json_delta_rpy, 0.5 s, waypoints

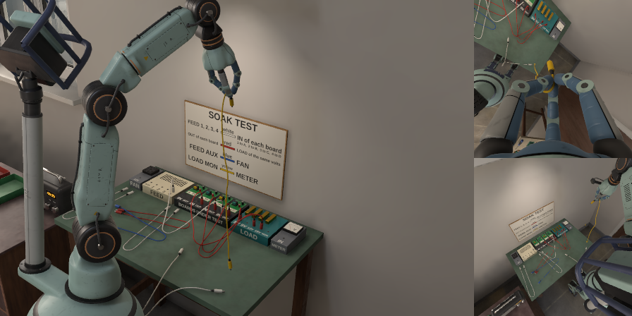R 358 -163 657, 32 -14 -94, 10 -98 17, 2, tips 0 -8 146, 10 5 148, -7 4 146. Base. Camera -752 -960 1131, 74 51 -45, 58 -81 3

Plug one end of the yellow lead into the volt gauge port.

{"arm": {"position": {"x": 10.0, "y": -21.4, "z": -83.5}, "rotation": {"roll": 3.4, "pitch": 7.4, "yaw": 0.6}, "grip": 0.00, "thumb": {"thumb_x": 0.0, "thumb_y": 1.5, "thumb_z": -0.7}, "index": {"index_x": -4.3, "index_y": -1.6, "index_z": -1.5}, "middle": {"middle_x": 1.7, "middle_y": -1.1, "middle_z": -1.3}}, "base": {"forward": 0.0, "left": 0.1, "turn_left": 0.0}}
